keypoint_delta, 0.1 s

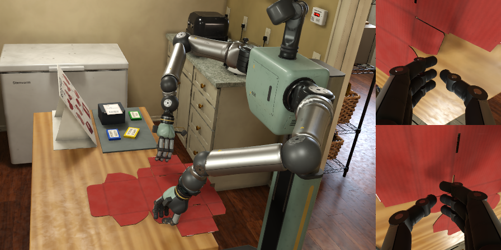R -37 902 1471, -8 91 -40, 36 -35 -87, 4, tips 0 -12 145, 23 11 147, 0 10 147, -23 10 146. L -5 902 1084, -36 89 26, 51 43 -75, 4, tips 0 12 145, 23 -11 147, 0 -10 147, -23 -10 147. Base. Camera 1821, 4 45 89, 100 -9 0

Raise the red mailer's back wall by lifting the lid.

R533499502525496481526485476t500499500i500499500m500501500r500500500 L487502474500488541494481531t500501501i500501499m500500500r500499500 B500500500
